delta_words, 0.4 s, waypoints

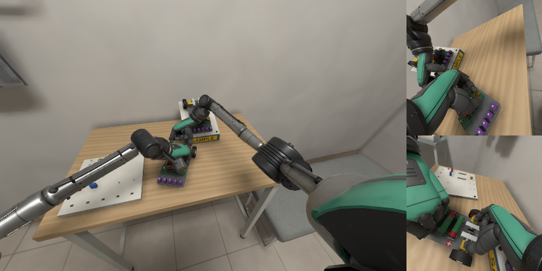R -84 444 470, -4 94 -33, -99 0 12, 37, tips 16 11 124, 15 82 126, 6 43 75, -10 40 66, -21 39 59. L -63 449 350, 0 100 0, -60 0 -80, 7, tips 19 -32 124, 16 -64 125, 7 -44 65, -10 -41 58, -22 -41 52. Base. Head -24 34. Camera 1346, 2 63 78, 100 -4 0

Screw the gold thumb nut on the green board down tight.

R right 1 down 9 near 1 tipaway 0 close 1t496501500i500500500m500500500r499500499l500500500 L left 2 up 1 away 1 ccw 33 close 7t497490498i501509498m499501506r500501506l501502505 B500500499 E501500
